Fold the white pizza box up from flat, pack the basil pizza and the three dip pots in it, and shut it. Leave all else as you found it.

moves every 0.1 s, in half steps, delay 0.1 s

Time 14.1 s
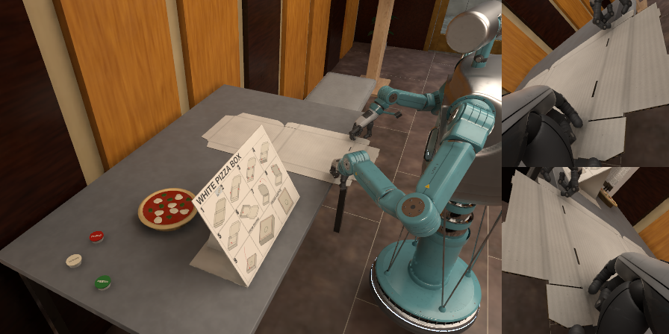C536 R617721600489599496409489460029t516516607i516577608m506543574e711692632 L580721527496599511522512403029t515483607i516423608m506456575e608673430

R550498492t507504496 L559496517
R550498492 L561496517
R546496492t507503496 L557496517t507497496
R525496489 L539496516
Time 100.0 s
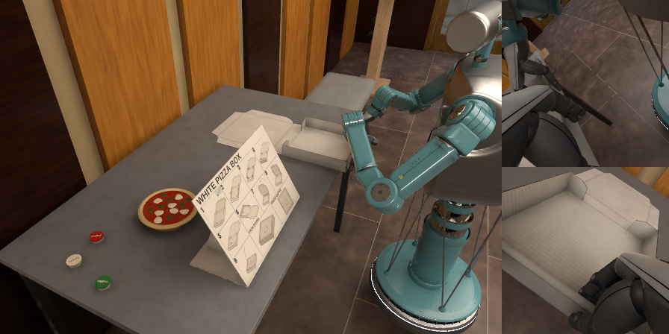C536 R609715583508596472412520543005t515536623i520554624m504556624e681690629 L595707539495599489453487413096t516512623i521395625m504394625e596683461

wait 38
Rt499525490m500498500
hold
hold
hold
hold
hold
hold
hold
hold
hold
hold
hold
hold
hold
hold
hold
Rm500497499
hold
hold
hold
hold
hold
hold
L500500504
R500504504 L501502518
R499504512 L500504534500498500500
R494502534500498500500 L496502550500496500500
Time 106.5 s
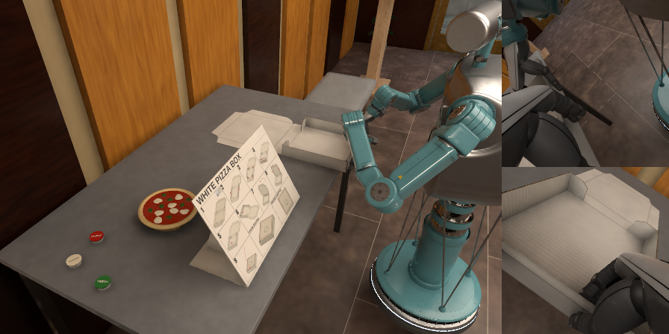C536 R609715584508596472412520543005t515536624i520554624m504556624e681690629 L595707541495599489453487413096t516512623i521395625m504394625e596683464

R487502559500496500500 L493502562500496500500
R485504569500494500500 L493502566500496500500
R485504571500494500500 L493502566500494500500
R485502571500496500500 L491500567502494502500
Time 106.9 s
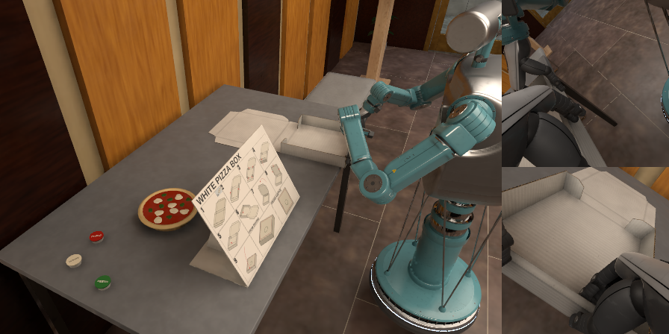C536 R606715595509596473411520540005t514536624i520554624m504556625e685686636 L594708554496599488455487411096t516512623i521395625m505394625e594683477

R485502571500496500500 L491500567502496502500
R487504571500494500500 L491502567500496500500m498499501
R489504565 L491496565500496500500
R492502542 L487474559
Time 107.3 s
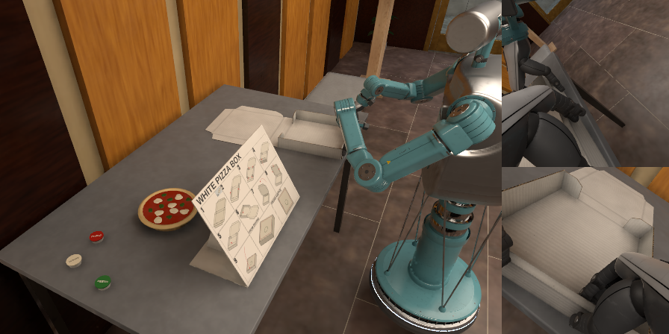C536 R603715610510596473409520537005t514536623i520554624m504556625e687682641 L592708568496599488458487410096t516512623i521395625m505393625e593681490

L484454549502498502500m498500500e478456545
R500504502500498500500 L487462531m497500499e479462523
L495484510
Lm500500499
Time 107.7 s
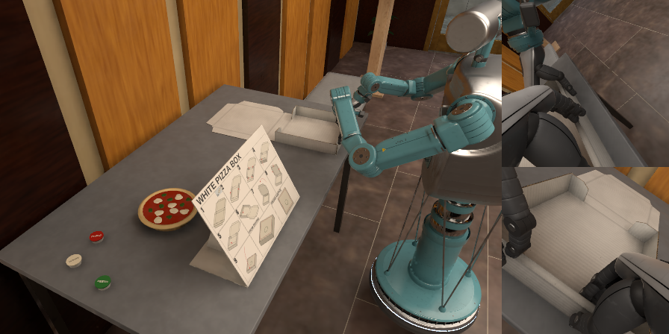C536 R602715614509596473409519537005t514536624i520554624m504556625e688681641 L590701577495599488459488410096t516512623i521395625m503394626e590675497

Lm501500500
hold
Lm501500500
hold
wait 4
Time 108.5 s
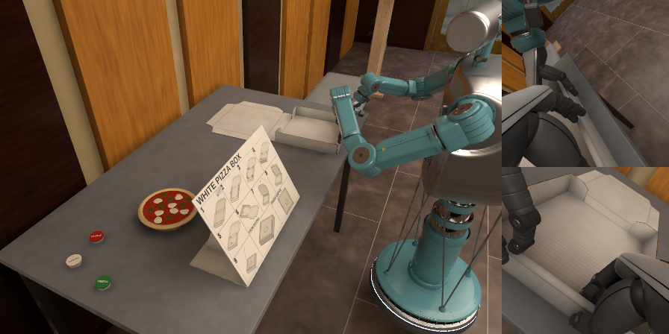C536 R603715614509596473409519537004t515536624i521554624m505556624e688681641 L590701577495599489459488410096t516512623i521395625m504394625e590675496

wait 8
Ri499479489m501496498
hold
hold
hold
R502502496
hold
hold
hold
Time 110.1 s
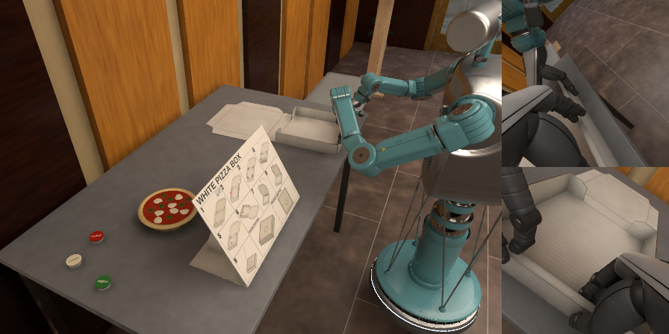C536 R603715614510596473409519537004t515536624i521554624m505556624e688681641 L590701577495599489459488410096t516512623i521395625m504394625e590675496

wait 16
Rt500525489m500497499
hold
hold
hold
hold
hold
hold
hold
hold
hold
hold
hold
hold
hold
Rt501525489
hold
hold
hold
hold
hold
hold
hold
hold
hold
hold
R500504498t501521491i498482491m500498499 L496512500500498500500
Rt500519492i498483491 L494524500502496500500
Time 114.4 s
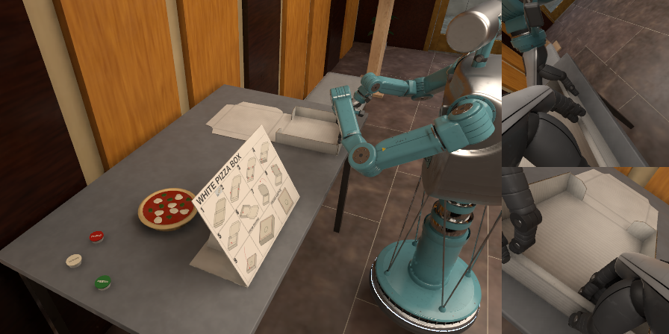C536 R603715614510596473409519537005t515536624i522554624m505556625e688681641 L590701577495599489459488410096t516512623i521395625m504394625e590675496

R500506498t500517493i498484492m499499499 L496526500
R500510496t499516494i497485493m499500500 L496526498
R500512496t499515494 L496530498m498498501
R500514498t500515495i498486493 L498532498m498498502
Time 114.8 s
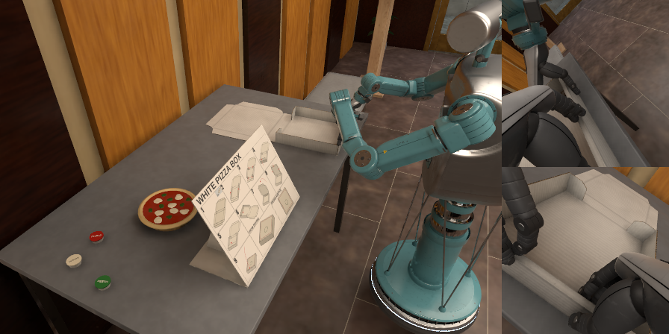C536 R603715614509596474409519537005t515535623i523554624m504557625e688681641 L589703577496600493460492409096t516512623i521395625m506396624e591677494

R500514498t500514495 L498532496m497497502
Ri497487494
Lm497495503
hold
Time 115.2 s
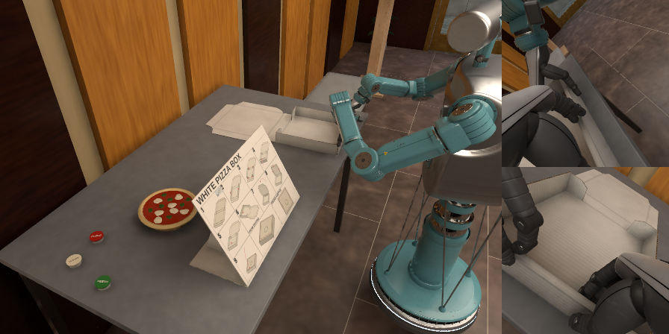C536 R603716614509596473409519537006t515535623i522554624m504557625e688682641 L590704577496600495460494409096t516512623i521395625m505396624e591678494

Lm497494503
Rt500514496
Lm497493501
hold
Lm497492500
Lm497492500
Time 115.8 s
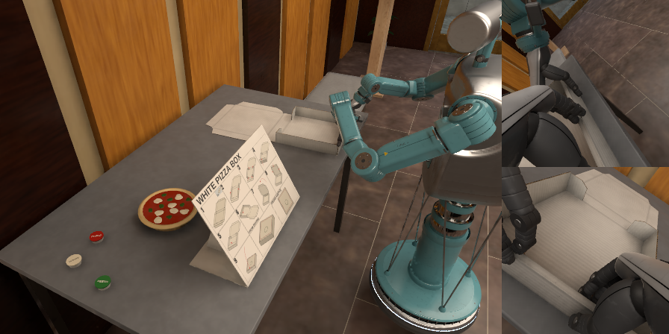C536 R603716614509596473409519537006t515535624i522554624m504557625e688682641 L589703577496600496460495409096t516512623i521395625m505396626e591678493

Lm497491500
hold
Lm497491500
Lm496490500
hold
Rt501513495i498488495 Lm496489499
R502508498t501510497i498491497
Rt500503499i499497499
R500508500t500499500i501500500m500501500 Lm496489499
R500506500t500498500i501501500m500502500 Lm496489499
Rt500499500i501499499m500501500 Lm496488499
R500502500i500499499m500501500
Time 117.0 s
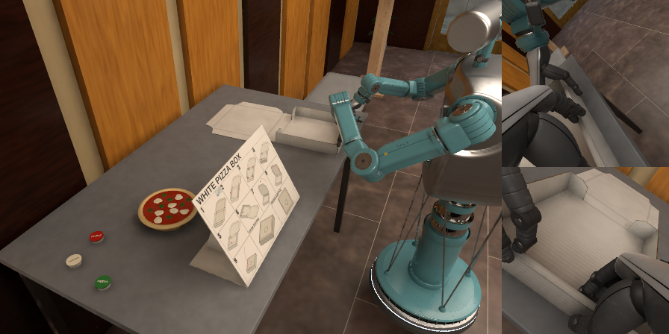C536 R603716613510596473409519537009t515534624i523557624m504559625e688682641 L589703577497600496460495409096t516512623i521395625m504395625e591678493

Rt500497500i500502499m500503500 L498528500
Rt500498500 L498508500
Rt500498500 L498488502m496488499
Ri500501500 L498486504
R500498500 L500490502m501504500
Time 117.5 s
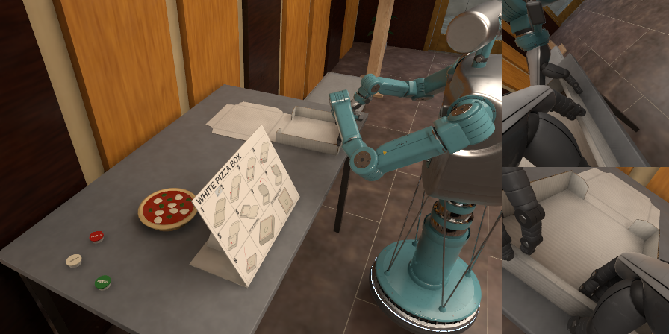C536 R603716614510596473409520537013t515532624i523559624m504560624e688682641 L589702577496600492460491409096t516512623i521395625m501383624e590676495

Ri500500501 Lm503509501
Rt500499500i499502501m500502500 Lm503509501
Ri499503501 L500500500m502506501
Rt500499501 Lm501503500
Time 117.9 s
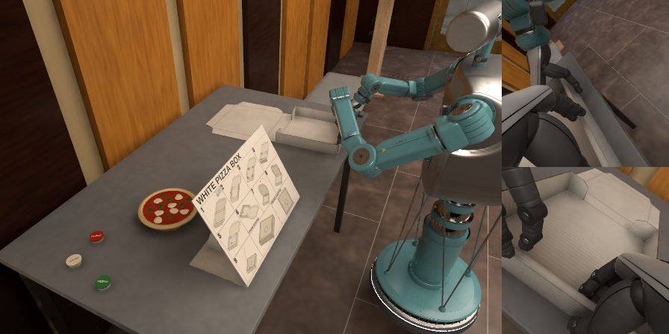C536 R603716613510596473409520537015t515531624i522560625m504562625e688682641 L589701577496599490461489409096t516512623i521395625m503392625e590675496

Ri499502501
R502502500
Rt501500500i500501500
hold
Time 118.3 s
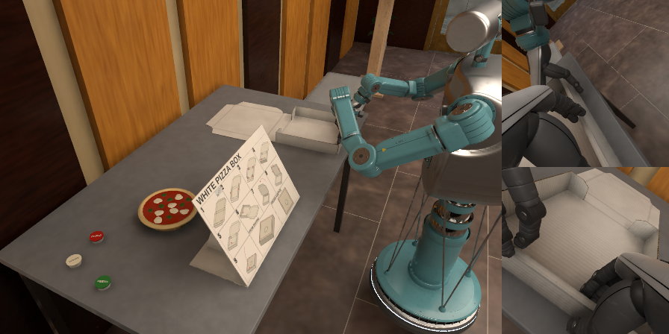C536 R603716613510596473409520537018t515530624i521563625m504563625e688682641 L589701577496599490461489409096t516512623i521395625m504394625e590675496

R500500500i500501500
hold
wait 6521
R500486500t500497500i500502500m500504501 L496474498502494498500
R500472500 L490450496502488496500
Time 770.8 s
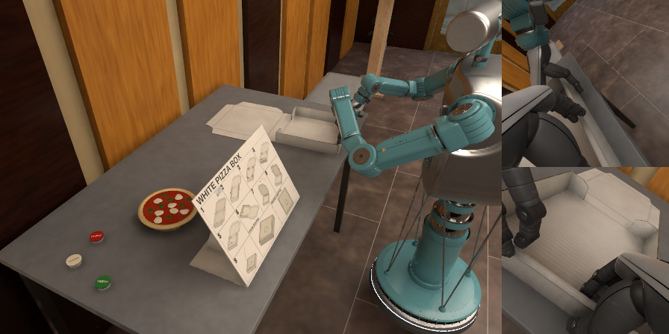C536 R603716613510596473409520537018t515530624i521564626m504563625e688681641 L589701577496599490461489409096t516512623i521395625m504394625e590675496

R500466500t500494500i500505500m500506500 L482448495504480494500
R500466500t500498500i500502500m500502500 L478458495504474494500
R498466500t500494500i500506500m500505500 L474462493504472494500
R498466500t500498500i500502500m500502500e487484511 L474464493504472492500
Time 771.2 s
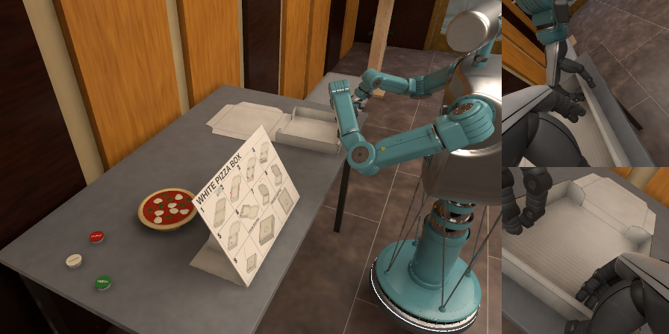C536 R603708613510596473409519537028t515526624i521568626m504568625e686679642 L585690576501600492475493403096t516512623i521395625m504394625e588672495

R498466500t500493500i500507500m500506500 L476466493506470492500
R496462502t500498500i500501500m500501500 L476466493506470494500
R492458502498502502500t500493500i500506500m500506500 L476466491504472494500
R488456503498502504500t500498500i500501500m500502500 L474464491504472492500
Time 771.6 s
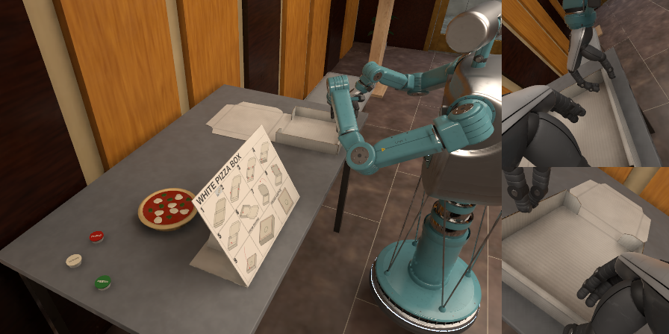C536 R602701614510596473409519537037t515521624i521573626m504573625e683676644 L580683575508600497497497400096t516512623i521395625m504394625e586671492

R484452505498502504500t500493500i500507500m500507500 L474464493506470492500
R482450507498504504500t500499500i500501500m500501500 L476466493506470494500
R480450505496504506500t500494500i500507500m500506500 L476466491504472494500
R480450505496504506500t500498500i500501500m500501500 L476466493504472494500
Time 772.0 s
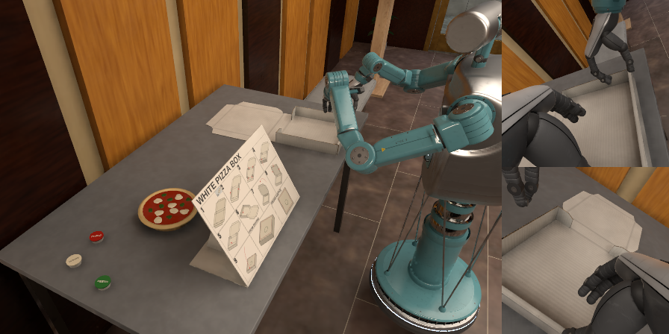C536 R599692614506596472409517539047t515516624i521577626m504578625e679673645 L576676573513599502516500401096t516512623i521395625m504394625e585669491

R480450507496504506500t500493500i500507500m500507500 L476466493506470494500
R480450507498502506500t500498500i500501500m500501500 L476466491506470492500
R480450507498502506500t500494500i500506500m500507500 L476464491504472492500
R480450507498504506500t501498500i500502500m500502500 L476464493504472494500
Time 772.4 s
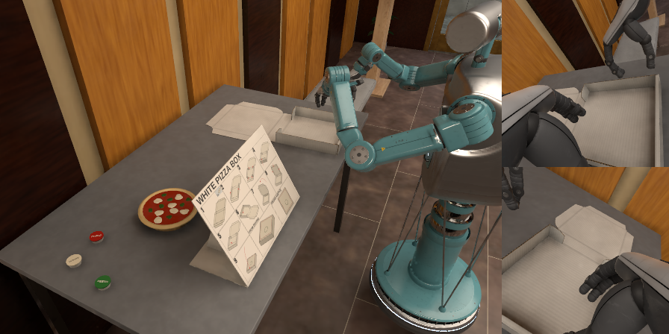C536 R594679616501595469410514540056t515511624i521582626m504582625e673669645 L570668572518598510539502408096t516512623i521395625m504394625e583666490

R482450507496504506500t501493500i500507500m500507500 L476466493506470494500
R482450505496504506500t500498500i500502500m500502500 L476466491506470494500
R480450505498504506500t500493500i500507500m500507500 L478466491504472492500
R480450507498504506500t500497500i500502500m500502500 L476466493504472492500
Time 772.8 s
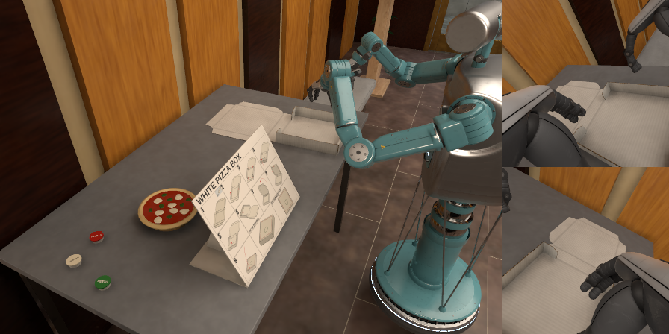C536 R590669617495594467410511543066t515507624i521587626m504588625e668664645 L565660570520596517558503419096t516512623i521395625m504394625e582663491

R480450507498504506500t500492500i500507500m500507500 L476464493506472494500
R480450505496504506500t500497500i500503500m500502500 L478466493506470494500
R480450505496502506500t500492500i500508500m500508500 L478466491504470494500
R482450505498502506500t500497500i500503500m500503500 L476464493504472494500
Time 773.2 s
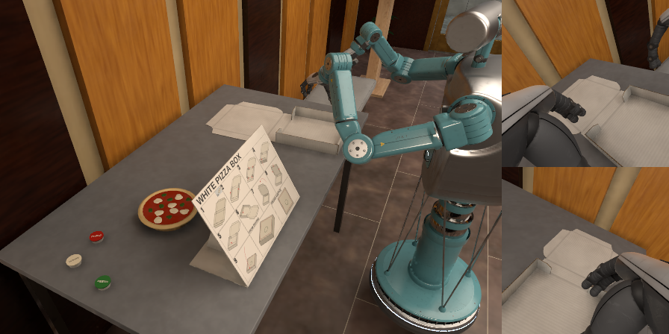C536 R586658618490593465411508545078t515500625i521593626m504593626e663658644 L560653569521595525574502433096t516512623i521395625m504394625e580660492

R482450507498504506500t500492500i500507500m500508500 L476464493504472492500
R480450507498504506500t500497500i500503500m500504500 L478466491506470492500
R480450507498504506500t500493499i500507499m500509500 L478466491506470494500e492472498
R482454505498504506500t500495498i500505498 L480468493504474494500e490466491
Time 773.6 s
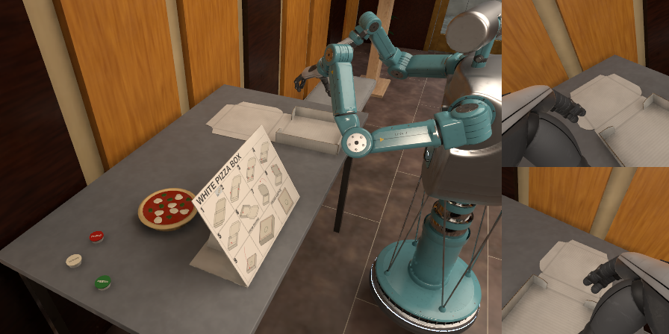C536 R581647619486592464412505547093t515493625i522601626m504600626e658652643 L555645567520592533587499451096t516512623i521395625m504394625e579654493

R490470502498502504500 L488480495502484496500e492474492
Rt500497499 L496494498
hold
hold
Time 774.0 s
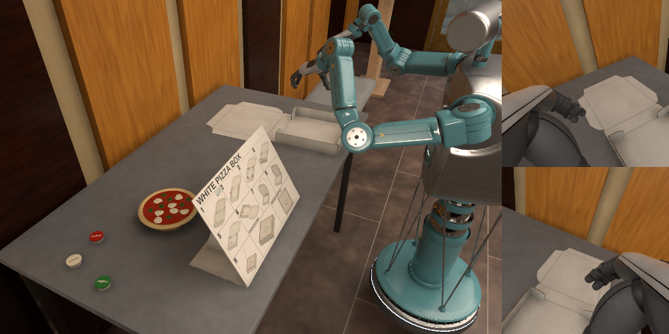C536 R580642620483592463412503548096t515488623i522605624m504606626e657650643 L552642567519591536592497460096t516512623i521395625m504394625e578651492

hold
hold
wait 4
B503504501
B506510502
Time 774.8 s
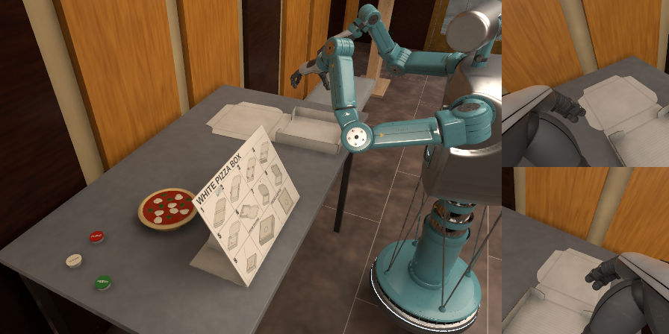C536 R579642620483592463412503548096t515488623i522605624m504606626e657650643 L552642567518591536591498460096t516512623i521395625m504394625e578651492

B510516503
B514521504
R498500500 B518526505
B522532506
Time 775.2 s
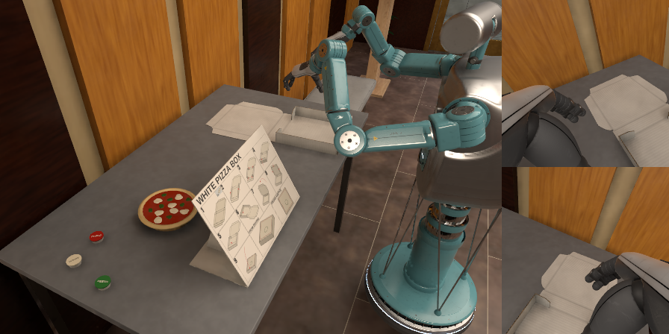C536 R569642613484592463412503547096t515488623i522605624m504606626e646650637 L542642559518591536592498461096t516512623i521395625m504394625e569651484

B525537507
B527541508
B529545508
B532548509
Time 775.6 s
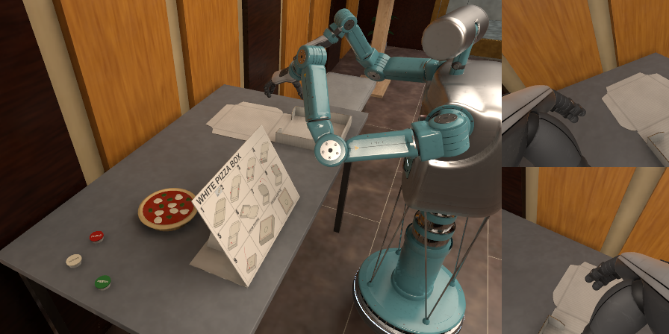C536 R548642599485592463411503545096t515488623i522605624m504606626e624650625 L523642545517591537593498463096t516512623i521395625m504394625e551651471

B534552510
B536555510
B538556510
B538557511
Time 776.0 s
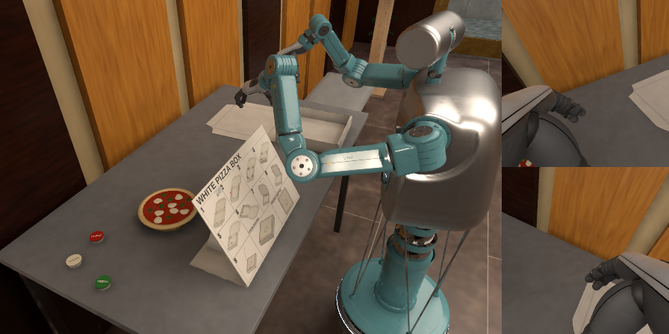C536 R521642580486592463409503542096t515488623i522605624m504606626e597650608 L497642525516591537594498466096t516512623i521395625m504394625e528651452

B538559511
B539560511
B539559511
B538558511
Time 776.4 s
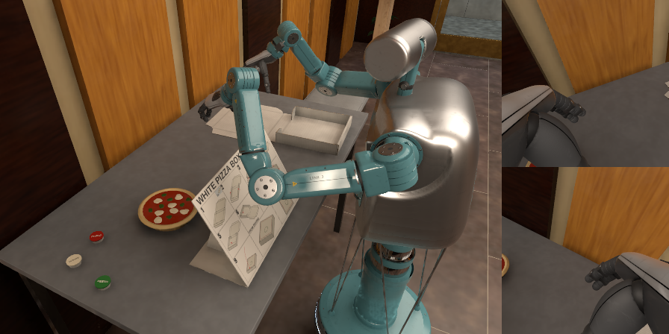C536 R492642558487592462408503539096t515488623i522605624m504606626e567650588 L470642502515591538595498469096t516512623i521395625m504394625e503651430

B537556511
B536554511
B534552510
B532549509
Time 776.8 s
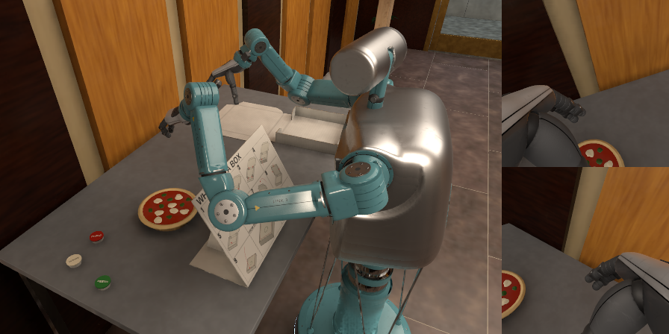C536 R466642536488592462407503536096t515488623i522605624m504606626e540650569 L446642480514591538596497472096t516512623i521395625m504394625e482651409

B530545508
B528541508
B525537507
B521532506
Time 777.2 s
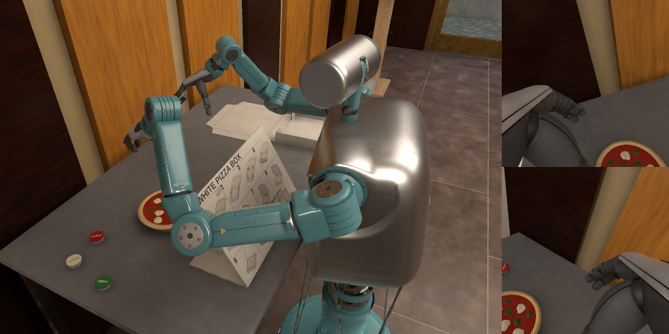C536 R446642520489592461406503534096t515488623i522605624m504606626e519650554 L428642463513591539597497474096t516512623i521395625m504394625e465651393

B517527505
B514521504
B511515503
L500500502 B507510502
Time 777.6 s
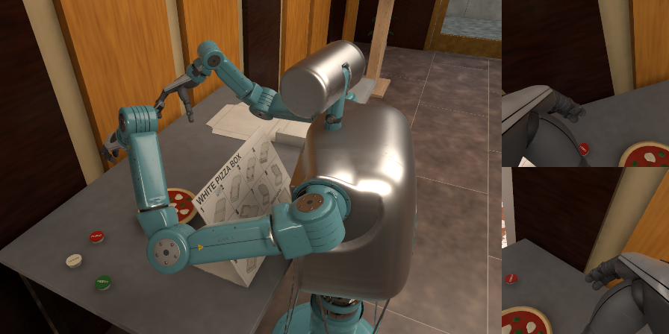C536 R436642510490592461405503532096t515488623i522605624m504606626e509650546 L418642453512591539597497476096t516512623i521395625m504394625e456651384

hold
hold
hold
hold
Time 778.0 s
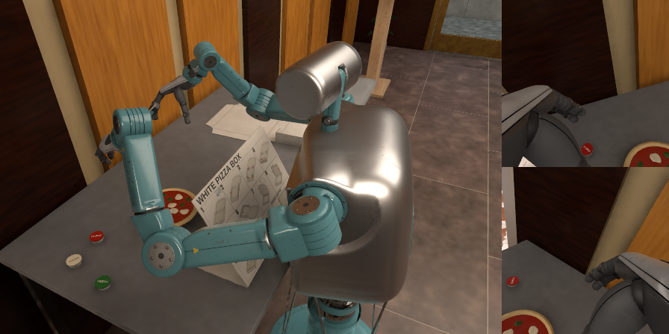C536 R435642510490592461405503532096t515488623i522605624m504606626e508650545 L418642452512591539597498476096t516512623i521395625m504394625e456651383

hold
hold
hold
hold
hold
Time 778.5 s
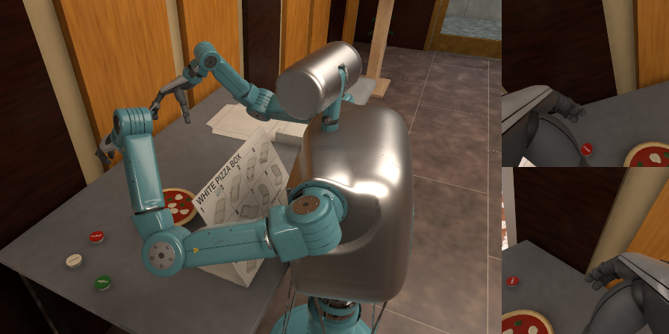C536 R435642510490592461405503532096t515488623i522605624m504606626e508650545 L418642452512591539597498476096t516512623i521395625m504394625e456651383

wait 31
Le497492488
Le494476468
Le494462456
Le494454454
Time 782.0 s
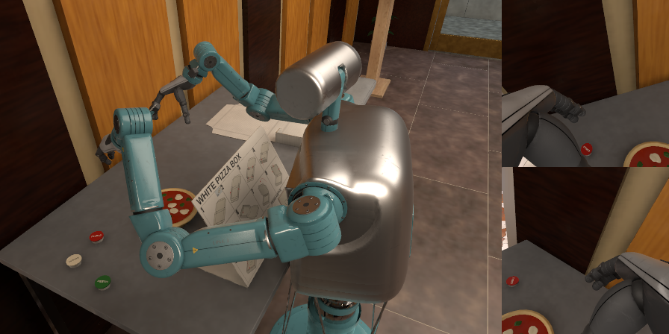C536 R435642510490592461405503532096t515488623i522605624m504606626e507650545 L418642452512592539597498476096t516512623i521395625m504394625e455647377

Le496454454
Le498450460
Le502452464
hold
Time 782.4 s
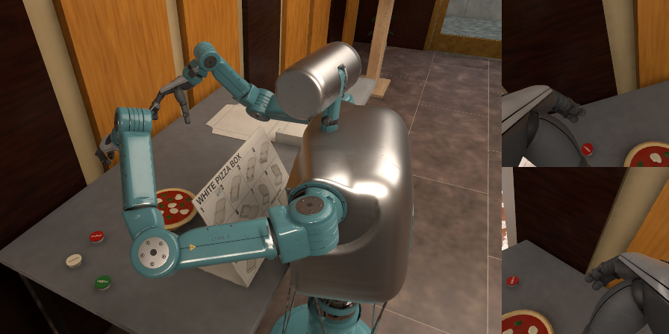C536 R435642510490592461405503532096t515488623i522605624m504606626e507650545 L418642452512592538597497476096t516512623i521395625m504394625e454639370

hold
hold
hold
hold
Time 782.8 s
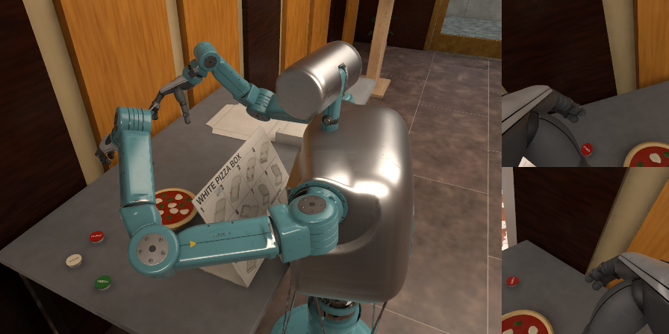C536 R435642510490592461405503532096t515488623i522605624m504606626e508650545 L418642452512591539597497476096t516512623i521395625m504394625e455636368

hold
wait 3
Re507488514
Re517472529
Re524460535
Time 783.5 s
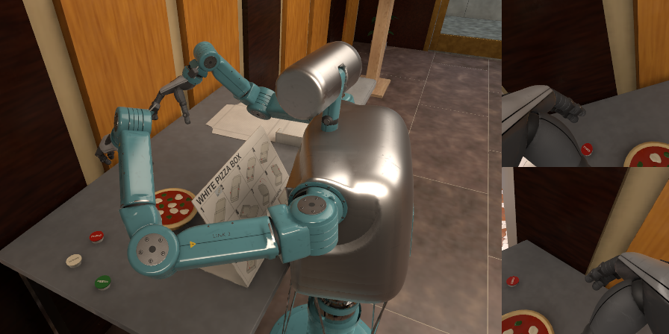C536 R435642509490592461405503532096t515488623i522605624m504606626e509647548 L417642452512591539597497476096t516512623i521395625m504394625e454636368

Re524454533
Re526458531
Re523456527
hold
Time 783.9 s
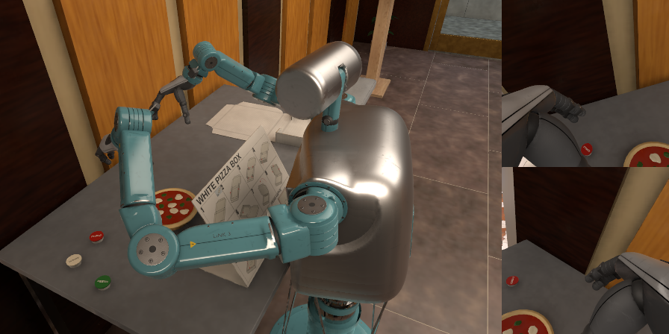C536 R435642509490592461405503532096t515488623i522605624m504606626e513640553 L418642452512591539597497476096t516512623i521395625m504394625e455636368

Re508486508
hold
hold
hold
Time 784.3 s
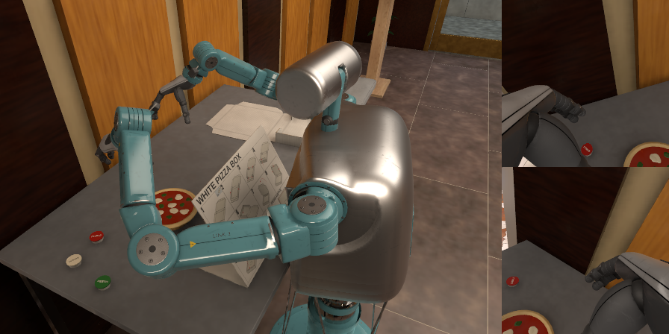C536 R435642509490592461405503532096t515488623i522605624m504606626e515636556 L418642452512591539597498476096t516512623i521395625m504394625e455636368

hold
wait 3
R502538502 L502538502e503516488
R502576504 L502576502
R502594504 L502594504
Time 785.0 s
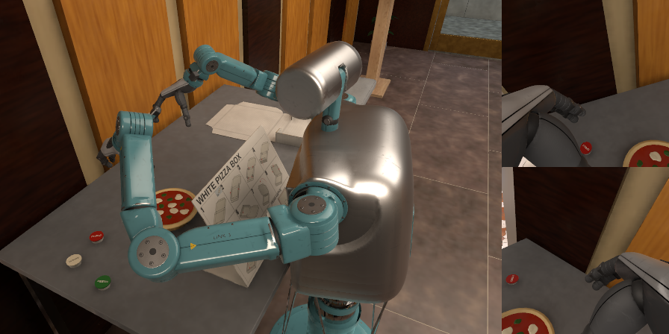C536 R435650510490592461405503532096t515488623i522606624m504606626e517640557 L418650452512591539597498476096t516512623i521395625m504394625e455640366

R502590504 L502592504
R504590504500502502500 L504592504
R504592504 L504592504
R504592504 L504592504
